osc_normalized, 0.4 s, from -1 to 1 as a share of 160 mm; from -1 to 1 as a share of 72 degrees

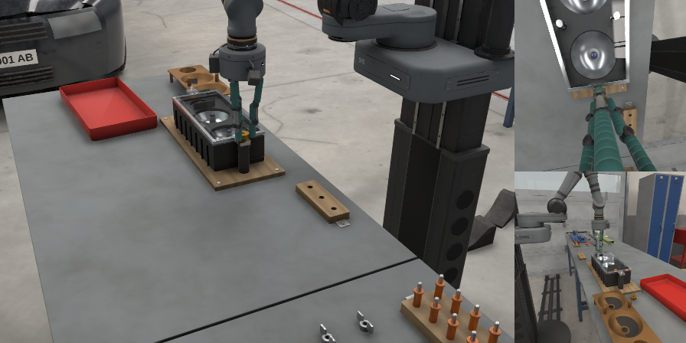R 470 -27 115, 0 0 -100, -82 -57 0, 25. Base. Camera 946 1074 667, -37 -80 -48, -91 42 0

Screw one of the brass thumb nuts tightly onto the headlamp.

[-0.002, 0.001, -0.001, 0.006, 0.000, -0.710, 0.74, 0.000, 0.000, 0.000]
